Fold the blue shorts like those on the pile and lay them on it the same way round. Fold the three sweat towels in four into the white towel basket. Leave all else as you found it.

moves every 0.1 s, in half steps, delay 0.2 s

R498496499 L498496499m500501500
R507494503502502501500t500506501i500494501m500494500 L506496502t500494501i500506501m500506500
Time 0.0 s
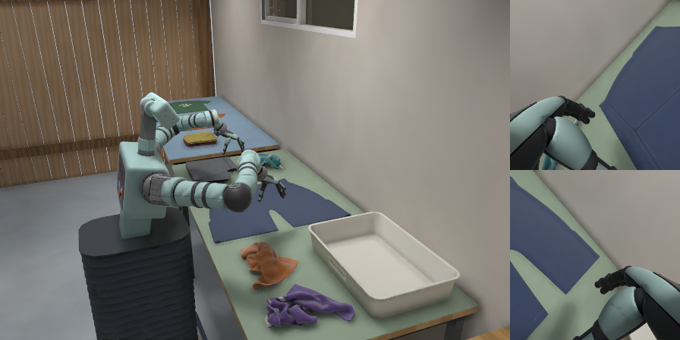C522 R511690638500600500593500538080t513490603i518589604m503590605e482648554 L468677739500600500407500462081t513510603i518411604m503410605e388653773

R520490510503504499500t500511501i500489501m500488500 L517496507t500489501i500511501m500512500
R530488516504508500500t500511501i500488501m500488500 L527496513500498500500t500489501i500512501m500512500
R537486519506510500500t500512500i500489500m500488500 L533494515t500488500i500511500m500512500
R541484521506510500500t500504500i500498500m500499500 L536494517501498498500t500496500i500502500m500501500
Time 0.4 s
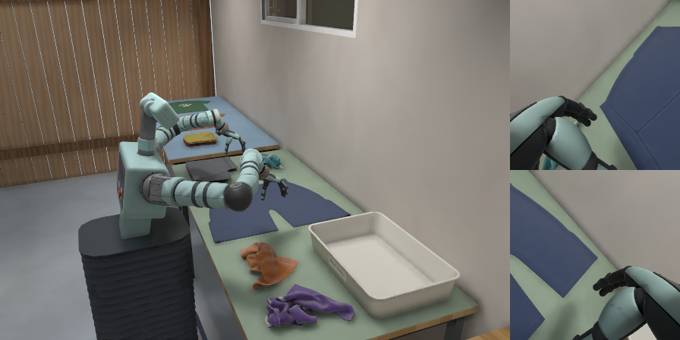C522 R514689640500600501593499536072t513497605i518581606m503582605e483648556 L471676740500600500407500462072t513503605i518419606m504418605e390653773

R545480522506510500500t500515500i500491500m500495500 L540494518t500485500i500509500m500505500
R548478526508512501500t500503500i500497500m500496500 L543492522500498500500t500497500i500503500
R551480527509514499500t500509500i500495500m500496500 L547492523500496500500t500491500i500505500
R555480529509514499500t501519497i500488499m500491499 L549494522t501481497i500512499m500509499
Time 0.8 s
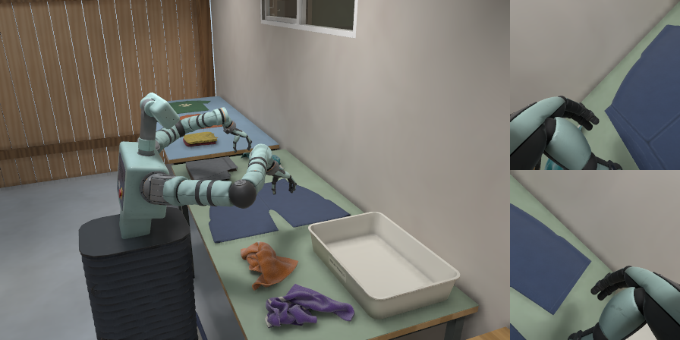C522 R525686646499600506596500528053t513508605i518572606m503575605e486649562 L480676744500600500408499461053t513492605i518428606m504425605e396655771

R555478529509514499500t500498500i500501500m500499500 L549492522501498498500t500502500i500499500m500501500
R555476529509514499500 L549492522501498498500i500497500
R557478530509514499500i500507500 L551492523501496498500
R555478529509514499500 L550492525
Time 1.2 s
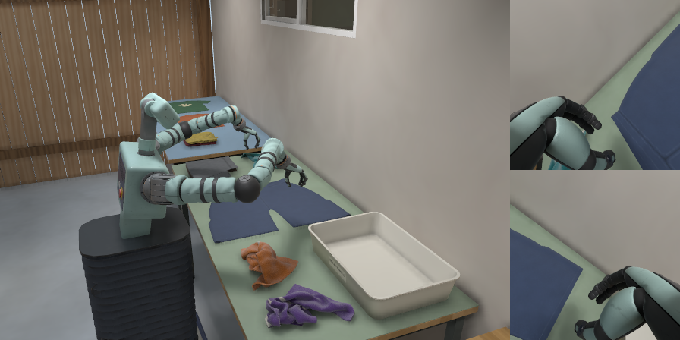C522 R537682653499599513599499517037t513517604i518566606m503569605e489649571 L491675750499600499409499459038t513483604i518434606m504431605e404657768

R553478528509514499500 L549492522503498499500
R553478528507512499500 L546494521
R550482525507512499500 L544492520502496496500
R544482524507512499500 L540492518
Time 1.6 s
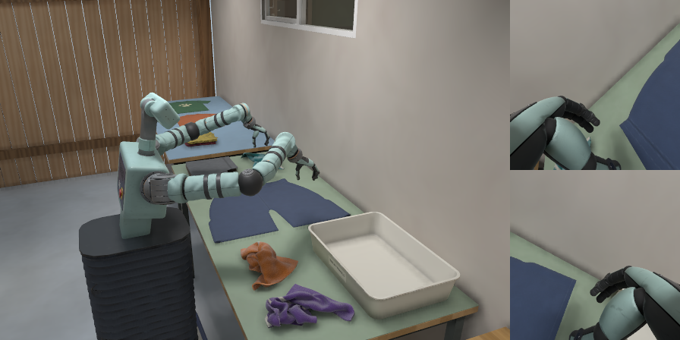C522 R550677660499598519600500507050t513508605i518571605m503571605e491648583 L503674756499600500410499457050t513492605i518429606m504429605e413657763

R541482521507510499500 L536492517501498498500
R537484519507510499500 L533494515
R533486515505508498500 L528494511501498498500
R520488510503506499500 L517494507
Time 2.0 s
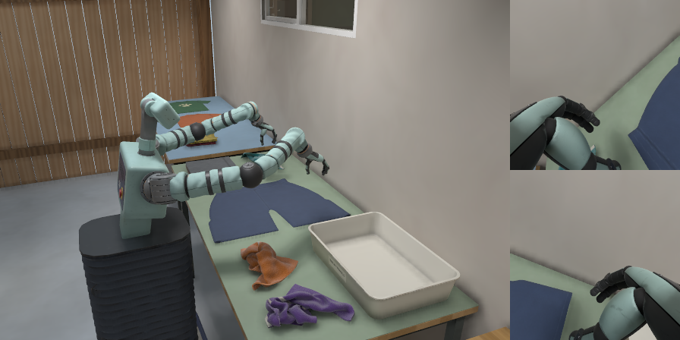C522 R561674666500597524600500498050t513508605i518571605m503571605e491647596 L512673760499600500411499455050t513492605i518429606m504429605e421656757

hold
hold
L496496498
hold
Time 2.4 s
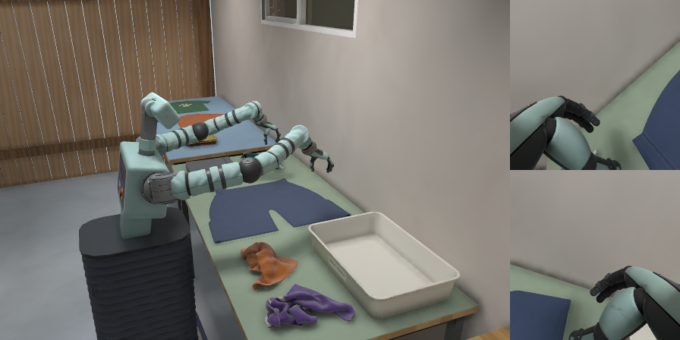C522 R565673668501597526600500495050t513508605i518571605m503571605e490646604 L516673762500600500411500455050t513492605i518429606m504429605e425654753

hold
hold
L497494497
R493494497 L495492496
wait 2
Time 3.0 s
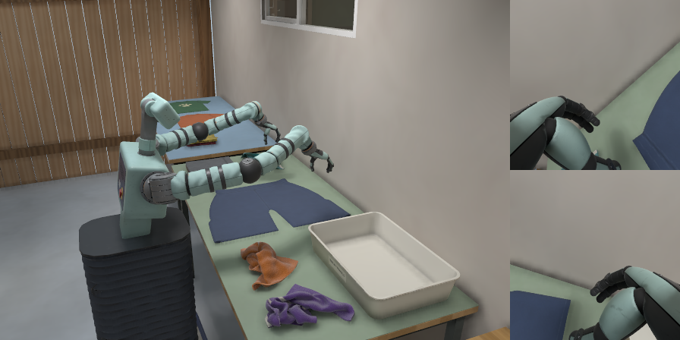C522 R565673668501597526600500495050t513508605i518571605m503571605e490646604 L516673762500600500411500455050t513492605i518429606m504429605e425654753

L496496498
hold
R497498497
R497506497 L498506499e509514495
R499518497e506508502 L498520499e512532496
R500532500e510516497 L501534498499500502500e514546502
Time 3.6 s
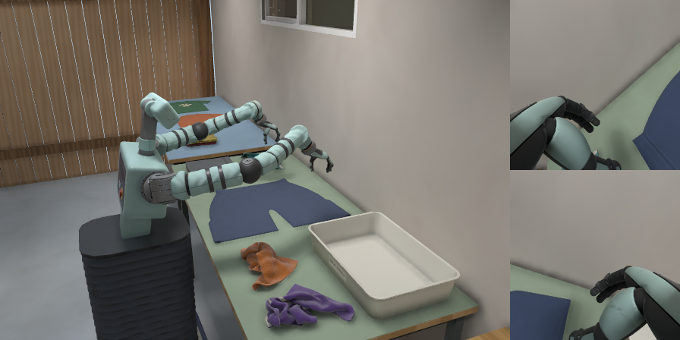C522 R564673668501597526600500495050t513508605i518571605m503571605e490646603 L516672762500600500411500455050t513492605i518429606m504429605e424654754

R500542500e515530495 L501542498e514554508
R501552498499500502500e517540494 L500550500e513562512
R499542497e517536494 L500542500e513556512
R496538498e517538494 L496538498e513554512
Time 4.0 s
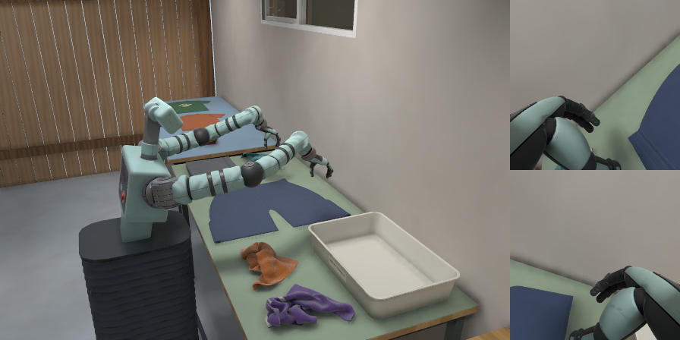C522 R565681668501597525600500495050t513508605i518571605m503571605e492650601 L516681762499600499411499455050t513492605i518429606m504429605e426664755

R496532498e517538496 L495532496500500500500e513550510
R496534498e517538496 L496534498e513548510
R496534498e517538496 L498534499e515548510
R498534499e519540497 L498536499e515550510
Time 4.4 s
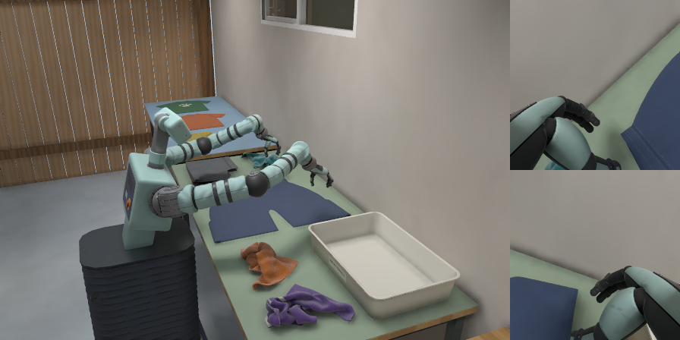C522 R565691668501597525600501494050t513508605i518571605m503571605e496658598 L516691762499600500411499455050t513492605i518429606m504429605e427676759

R498532499e518542499 L498532499e515548510
R497534497e516540498 L497532497e514546512
R496530498e516540498 L496530498e514544512
R496528498e518542499 L496530498e514544512
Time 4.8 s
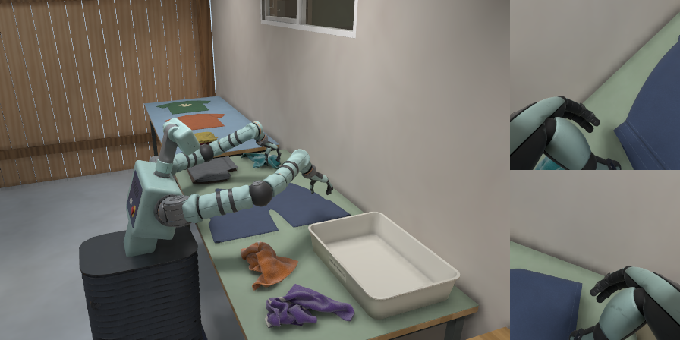C522 R565700668501597525600501494050t513508605i518571605m503571605e500666595 L517700762499600499411499455050t513492605i518429606m504429605e429687762

R496532498e518542499 L496530498e514546512
R496532498e518542499 L497530497e514546512
R497530497e516542498 L496528498e514542514
R495524496e516542498 L494526498e511540515
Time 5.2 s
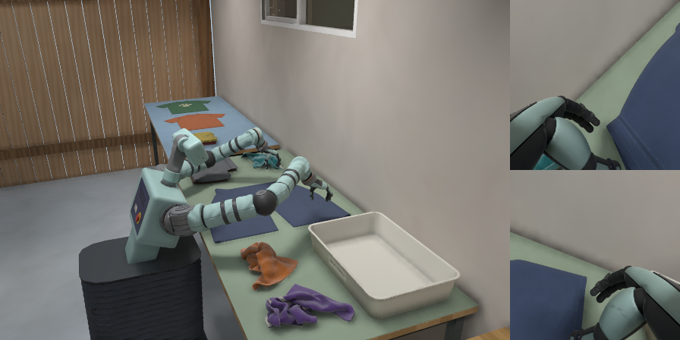C522 R565708668501597525600501495050t513508605i518571605m503571605e503674593 L516708762499600499411499455050t513492605i518429606m504429605e431697766

R494516498e516538498 L493518497e512534513
R494504498501500498500e511526500 L493504497501500498500e511520511
R493492497 L494492498e505504504
L495488496
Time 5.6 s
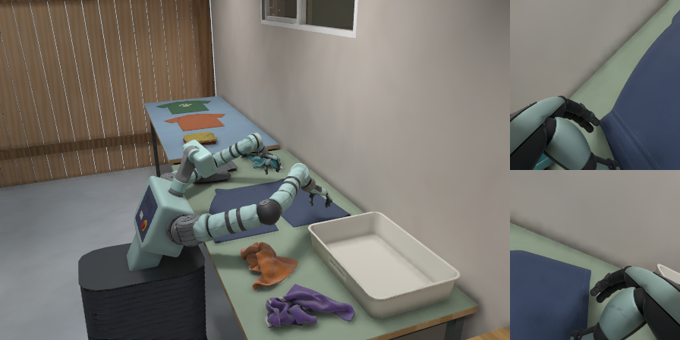C522 R565714668501597525600501495050t513508605i518571605m503571605e506682591 L516714762499600500411499455050t513492605i518429606m504429605e432706770

hold
hold
R502504501
hold
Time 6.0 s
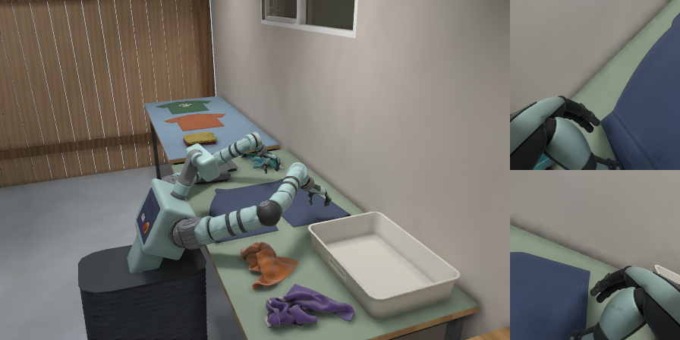C522 R564713667502597526600500494050t513508605i518571605m503571605e506682590 L515713762500600500411500454050t513492605i518429606m504429605e432705771

Le492480503
Le482456508
Le481452505
Le485454500
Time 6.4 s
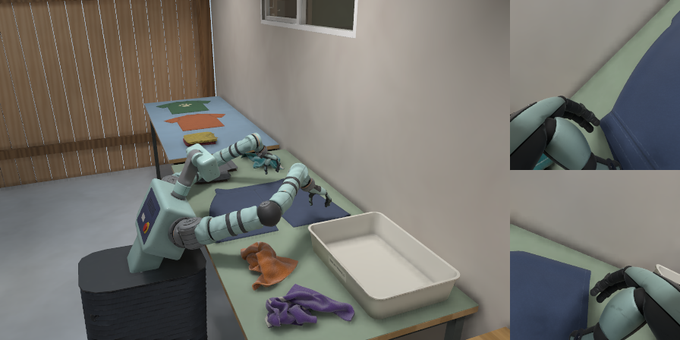C522 R564714668501597526600500494050t513508605i518571605m503571605e507683590 L516714762500600500411500455050t513492605i518429606m504429605e431703772

Le486452497
L498498499e490454494
Le490460494
Re503504508 Le493462491
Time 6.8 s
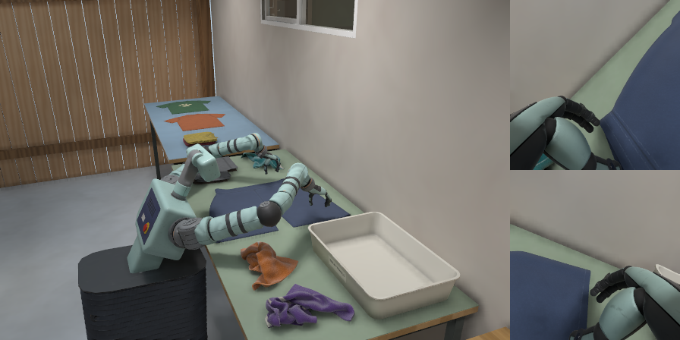C522 R564713667501597526600500494050t513508605i518571605m503571605e507683590 L515713762500600500411500454050t513492605i518429606m504429605e426691772

hold
hold
R502498501t500499500 L500500500t500501500
R517498505504498500500t500495500i500504500m500504500 L509500504t500503500i500497500m500497500
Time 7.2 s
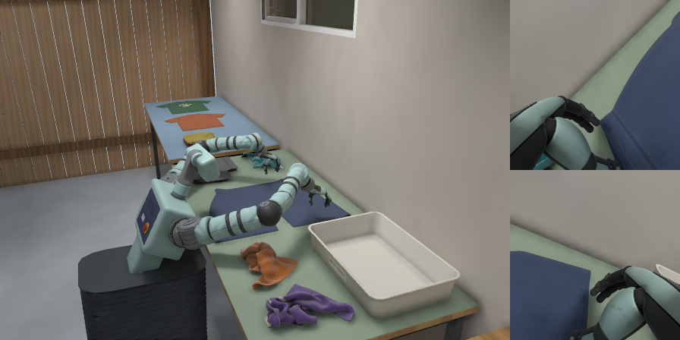C522 R564714667501597526600500494050t513508605i518571605m503571605e507683590 L515713762500600500411500454050t513492605i518429606m504429605e423683771

R533500509509498499500 L519502506
R547504512513498499500 L527506509e529504486
R554506515513496499500 L530510510
R555508518516496498500 L530512510
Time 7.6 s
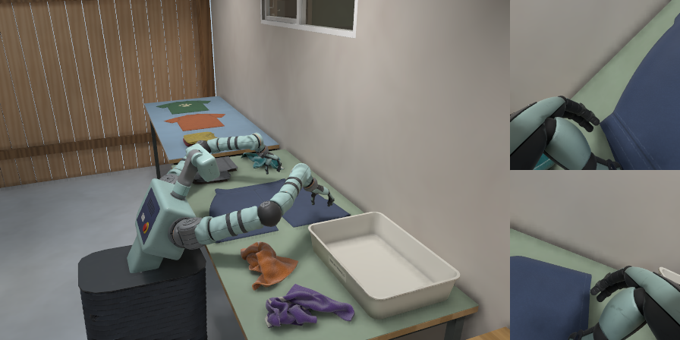C522 R568714669501596529600500495056t513505605i518574605m503574605e507684592 L518714763500600500411500454054t513494605i518427606m504427605e425684770

R555510518518496499500 L530516510
R552514515518496499500 L527518509
R549518513516498498500 L523520507
R542522513510498497500 L519524506
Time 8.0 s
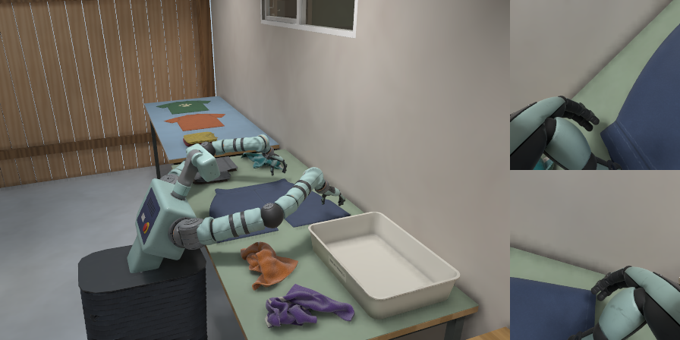C522 R581716674500592540600501499059t513503605i518575605m503575605e509690600 L525717765499600500411499455056t513495605i518426606m504426605e431685768

R536528512505500498500 L515526506
R527534509 L511526505
R517532507 L508520501
R506516502501500498500 L503510499
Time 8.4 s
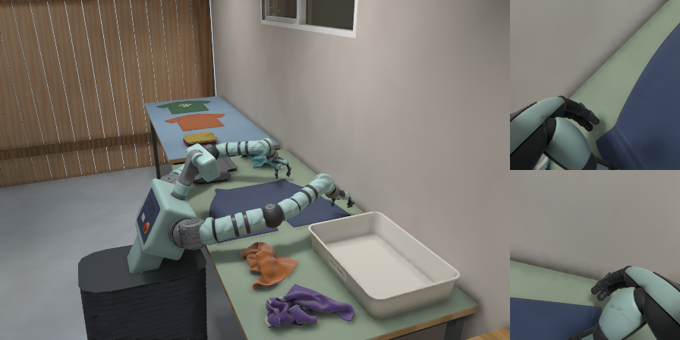C522 R591721677499588547600501500059t513503605i518575605m503575605e510696610 L530723767500600500411500454056t513495605i518426606m504426605e435688766

R496504498
hold
hold
hold
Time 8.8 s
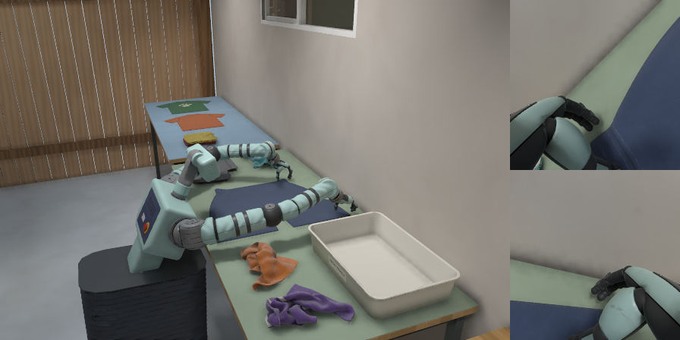C522 R595726679500588547600500500059t513503605i518575605m503575605e509698616 L532727768500600500411500454056t513495605i518426606m504426605e436690766

hold
hold
R489496495
hold
R493498495
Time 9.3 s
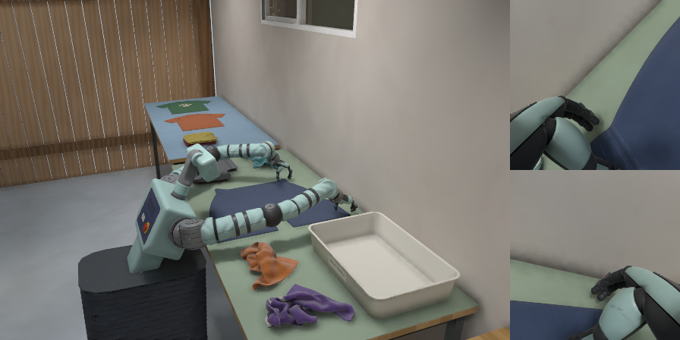C522 R594726679500588547600500500059t513503605i518575605m503575605e509698616 L531727768500600500411500454056t513495605i518426606m504426605e436690766

hold
hold
R493500497 L498500499
R493506497 L496504498
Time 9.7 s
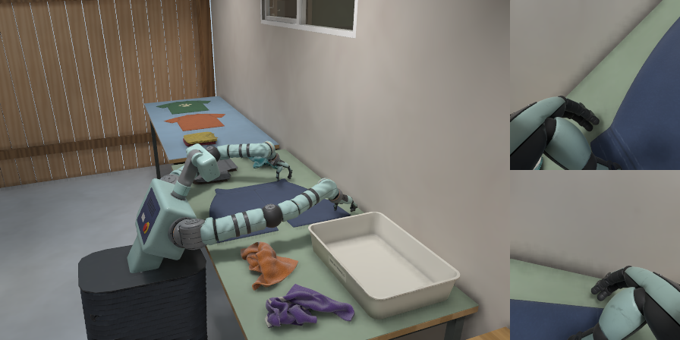C522 R594726679500588547600500500059t513503605i518575605m503575605e509698615 L531727768500600500411500454056t513495605i518426606m504426605e436690766

R494510500 L497506497
R494510500 L499506497
R494508500 L498504499
R494504500 L496502498
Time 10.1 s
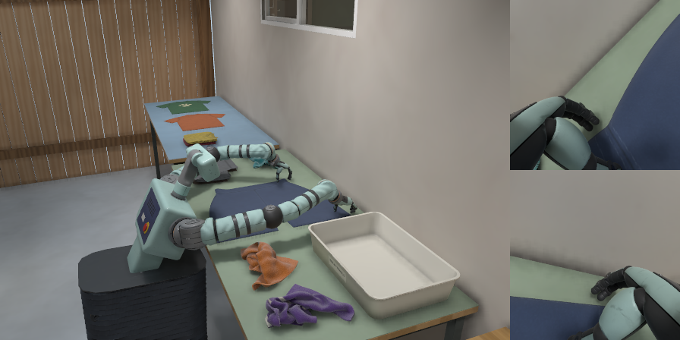C522 R594728679500588547600500500059t513503605i518575605m503575605e509699615 L531728768500600500411500454056t513495605i518426606m504426605e436691766

hold
R494502500 L498500499
R494502500
L499500497
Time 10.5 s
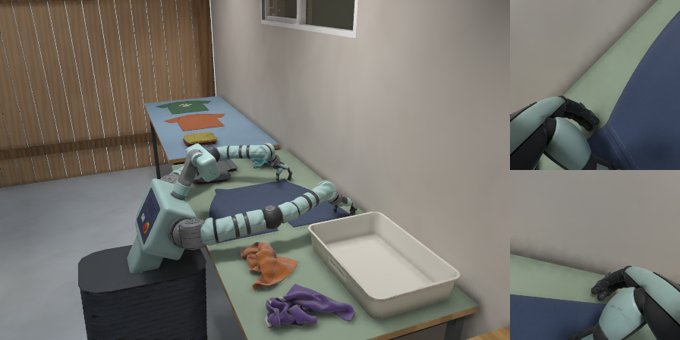C522 R594729679500588547600500500059t513503605i518575605m504575605e509700615 L531729768500600500411500454056t513495605i518426606m504426605e436691766

L499502497
hold
R494502500
hold
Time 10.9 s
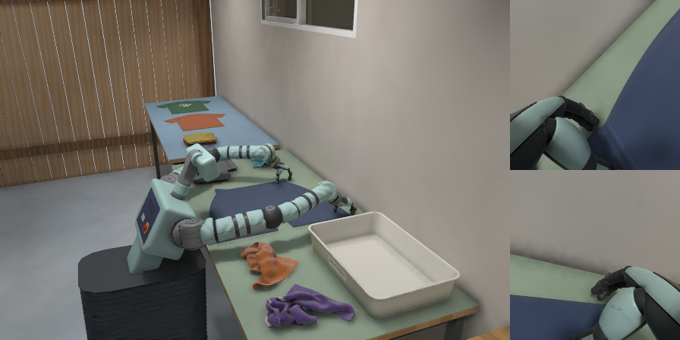C522 R594729679500588547600500500059t513503605i518575605m504575605e509700615 L531730768500600500411500454056t513495605i518426606m504426605e436692766

Lt500501500
Rm499501501
hold
R492502499500500500500 L498500499
R491504501499500497500 L498502499
R494506500498500495500m500501501 Lt501501499
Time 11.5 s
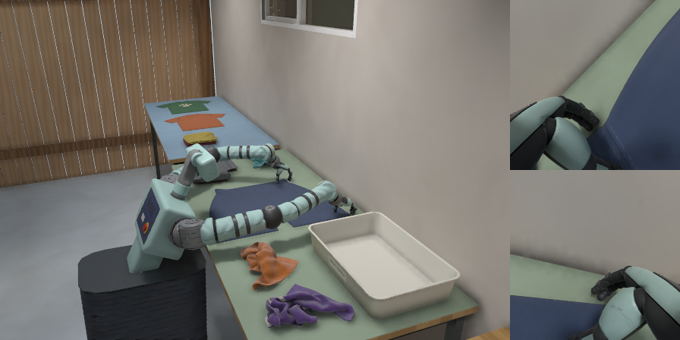C522 R594729679501588547600499500059t513503605i518575605m503575605e509700616 L531730768500600500411500454056t512495605i518426606m504426605e436692766

R494506500498500495500 L498502499
R494504500498500495500
L498504499
Rt499500500
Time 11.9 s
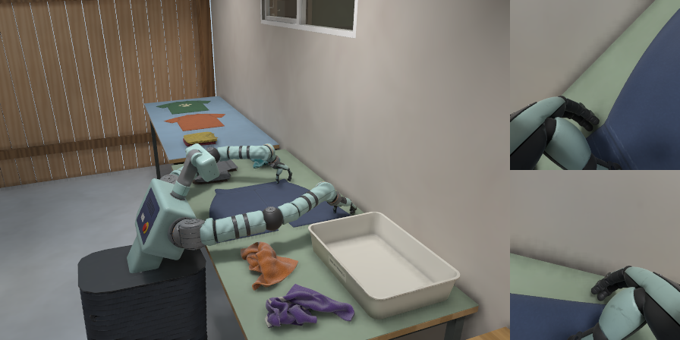C522 R594730679505589546600495500059t513503605i518575605m503575605e510701613 L531730768500600500411500454056t513495604i518426606m504426605e436692766

Lt501502501
hold
Rt499500499
hold
Rm499500500
R496504498t498500500
Rm499499499 Lt501503500
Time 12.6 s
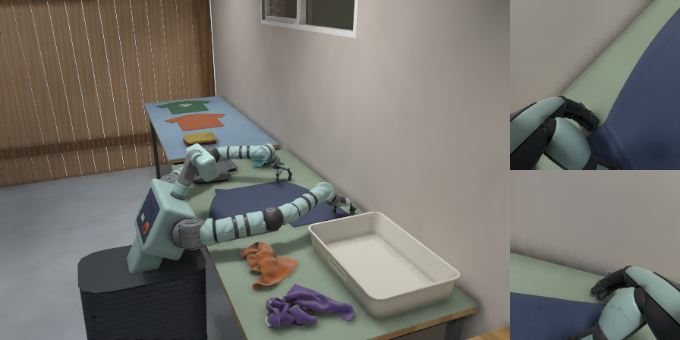C522 R594730679506589545600494500059t514503604i518575605m504576606e510701612 L531730768499600500411499455056t512494604i518426606m504426605e436692766

hold
Rt499507500i500495500m500495500 Lt500496500i500504500m500505500
Rm500495500 L500502500t500495500
Lm500505500
Rt499506500i500495500m500495500 Lt500495500i500504500m500505500
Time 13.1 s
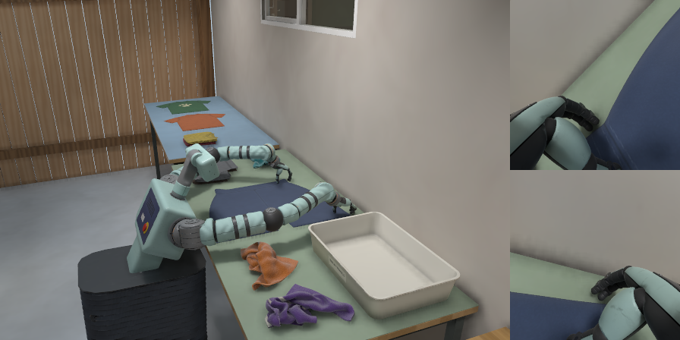C522 R594730679505589545600494500058t514504604i518574605m503575605e510701612 L531730768499600500411499455055t512494604i518427606m504427605e436692766

Rt499506500i500495500m500495500 Li500504500m500505500
Ri500495500m500495500 Lt500495500i500504500m500505500
Rt499506500i500495500m500495500 Li500505500m500505500
Ri500495500m500495500 Lt501495500i500505500m500505500
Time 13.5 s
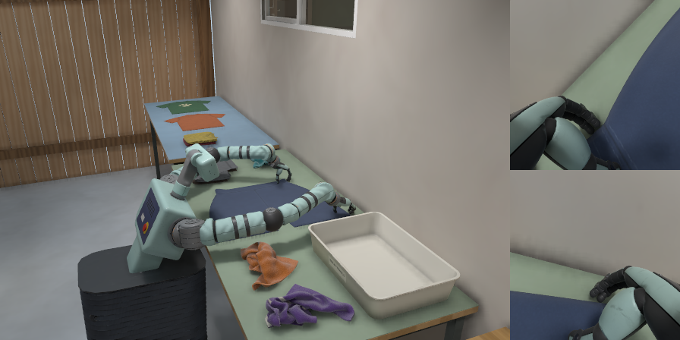C522 R594730679506589545600494500049t514508604i518568605m504572605e510701611 L531730768499600500411499455048t512493604i518432606m504433605e436692766

R498504499i500495500m500495500 L500504500t501494500i500506500m500505500
Rt498505500i500495500 Lt500499500i500506500m500505500
R496504500i500495500m500495500 Li500506500m500505500
Ri500495500 Li500506500m500505500
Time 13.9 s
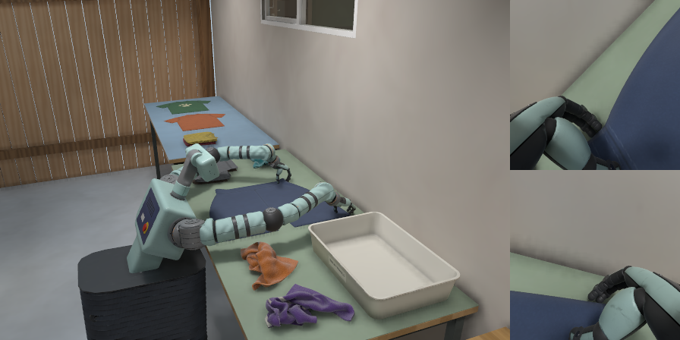C522 R594730679506589545600494500042t514511604i518562605m504568605e510701612 L531730767499600500411499455042t512492604i518437606m504439605e436692766

R498506499t499505500i500494500m499495500 Li500506500m500505500
Rt499505500i500494500m499495500 L497504501i500507500m500506500
R496504498i500494500 Li500507500m500506500
Rt499506500i500494500 Li500507499m500506499
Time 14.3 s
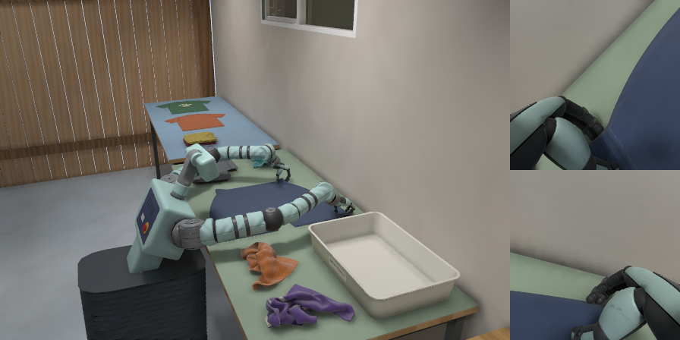C522 R594730679506589545600494500036t514512605i518556605m504565605e510701612 L531730767499600500411499455036t512493604i518444606m504444606e436692766

Ri500494500m500495500 Li500507499m500506499
R498506499t499506500i500494500 Li500507500m500506500
Rt499506499i500494499
R496506498t498507499i500494499m500495500 L500502500i500506499m500505500
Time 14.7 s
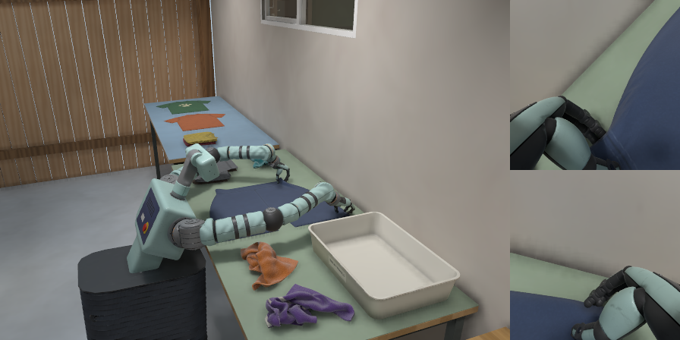C522 R594730679506589545600493500028t514515605i518549606m504563605e510701612 L531730768499600500411499454029t512493604i518452605m504451605e436692766

Rt498507499i500494499 Li500508498m500506500
Rt499505500 L499504502m500506500
Rt499504500i500496499m499495500 L497504501m500505500
Rt500504500i500497499 Lt501488500i499503499m500502499
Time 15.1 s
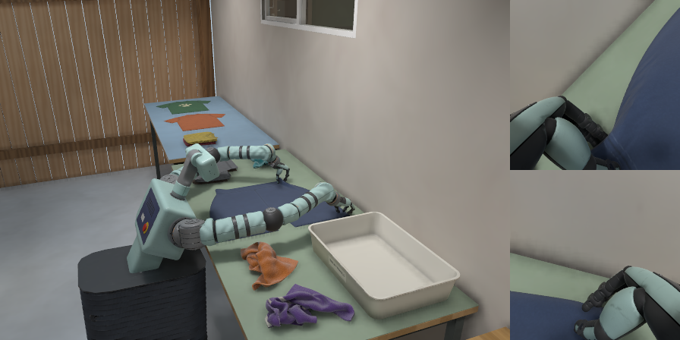C522 R594730679506589545600493500019t513521604i518542605m504561605e510701612 L531730767499600500411499455023t512493604i518458605m504457606e436692766

Rt499505500m499495500 Lt502475496i498510495m500505496
Rt499505500m499495500 L500502500t503464491i497517491m501509494
Rt499505500m500495500 Lt503464489i497518489m501511494
Rt500505500m500494500 L499504502i497514491
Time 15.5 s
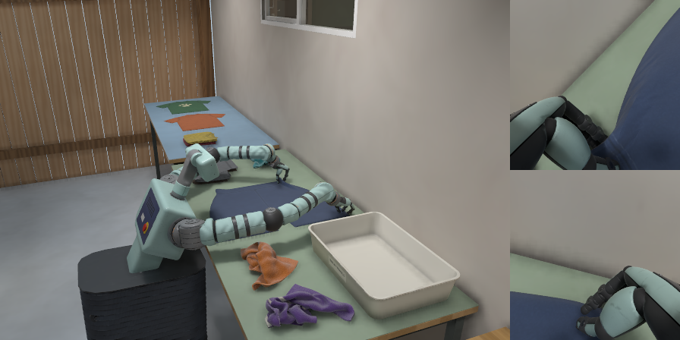C522 R594730679506589545600493500012t513525604i518539604m504560605e510701612 L531730767499600500411499454013t513488604i517463604m504461605e436692766

Rt500505500 Lt503468489
Rt500506500m499494500 Lm501507496
R496506500t500506500m499494500 L500506500t503468488i497515491
Rt500507499m499494499 Lt503468488
